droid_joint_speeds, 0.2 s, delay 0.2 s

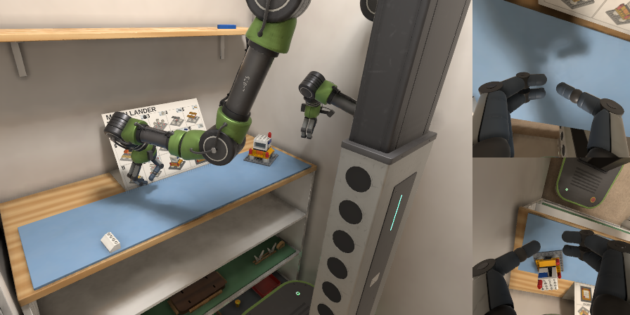R joints -16 -29 138 -40 -99 -108, 288 -235 172, 0 0 -100, -40 92 0, 30, tips 0 -24 129, 12 23 130, -12 23 130. L joints 29 13 81 39 -106 77, 501 378 73, 0 0 -100, 16 -99 0, 13, tips 0 16 130, 12 -15 131, -12 -15 130. Torso joints 725. Base. Camera -396 727 626, 69 -58 -44, -63 -77 3

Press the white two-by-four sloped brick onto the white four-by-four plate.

[0.00, 0.00, 0.03, 0.00, -0.03, -0.02, 0.76, 0.000, 0.000, 0.000, 0.000, 0.000, 0.000, 0.000, 0.000, 0.000, 0.00, 0.00, 0.02, 0.00, -0.02, 0.01, 0.89, 0.000, 0.000, 0.000, 0.000, 0.000, 0.000, 0.000, 0.000, 0.000, 0.082, 0.000, 0.000, 0.00]
